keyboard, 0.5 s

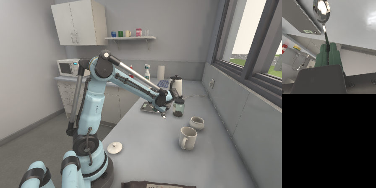R 92 357 625, -27 72 64, -48 48 -74, 7. Camera 1384, 0 38 92, 100 0 0

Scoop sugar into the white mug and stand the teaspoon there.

> d128 r33 w6 i8 e23 j20 x7
